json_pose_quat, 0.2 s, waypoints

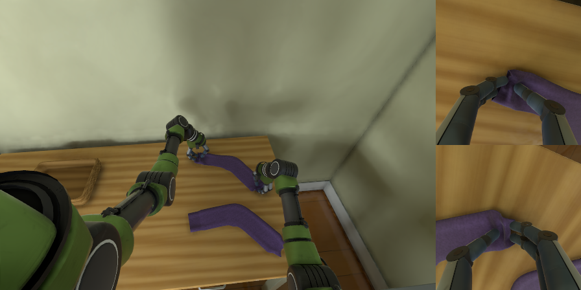R 631 22 762, 2 2 -100, -63 -78 -2, 16, tips 0 -23 145, 12 10 147, -12 9 147. L 700 361 763, 3 -1 -100, 52 -85 3, 18, tips 0 18 146, 12 -9 147, -12 -25 146. Base. Head 21 47. Camera 107 29 1566, 64 24 -73, 36 -93 0
{"right": {"position": [0.631, 0.022, 0.762], "rotation": [0.011, -0.943, 0.334, -0.005], "gripper": 0.016, "thumb": [0.000, -0.023, 0.145], "index": [0.012, 0.010, 0.147], "middle": [-0.012, 0.009, 0.147]}, "left": {"position": [0.700, 0.361, 0.763], "rotation": [0.011, 0.963, 0.269, 0.012], "gripper": 0.018, "thumb": [0.000, 0.018, 0.146], "index": [0.012, -0.009, 0.147], "middle": [-0.012, -0.025, 0.146]}, "base": [0.000, 0.000, 0.000], "head": [0.364, 0.819]}

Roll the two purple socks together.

{"right": {"position": [0.630, 0.022, 0.758], "rotation": [0.006, -0.943, 0.334, -0.003], "gripper": 0.012, "thumb": [0.000, -0.024, 0.146], "index": [0.012, 0.005, 0.147], "middle": [-0.012, 0.004, 0.147]}, "left": {"position": [0.698, 0.362, 0.758], "rotation": [0.008, 0.963, 0.269, 0.010], "gripper": 0.017, "thumb": [0.000, 0.020, 0.145], "index": [0.012, -0.004, 0.147], "middle": [-0.012, -0.026, 0.146]}, "head": [0.364, 0.821]}
